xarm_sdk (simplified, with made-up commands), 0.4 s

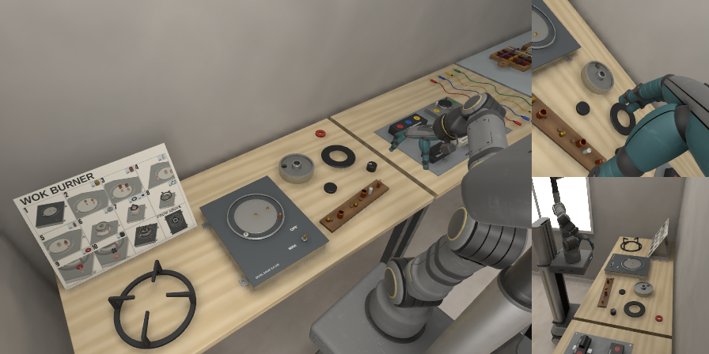R 262 -237 338, 0 0 -100, 100 0 0, 81, tips 13 -10 103, 20 89 104, 5 90 105. Base. Camera -20 481 938, 55 -45 -71, -64 -77 -1
arm.set_servo_cartesian([261.5, -237.0, 338.4, 179.9, 0.1, 90.0])
arm.set_gripper_position(850)
arm.move_thumb(12.6, -10.3, 103.3)
arm.move_index(19.9, 88.9, 104.3)
arm.move_middle(5.3, 89.6, 105.3)
base.move(0.0, 0.0, 0.0)

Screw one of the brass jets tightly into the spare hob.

arm.set_servo_cartesian([263.4, -237.1, 338.0, 179.9, 0.0, 90.0])
base.move(91.3, -22.0, -4.7)
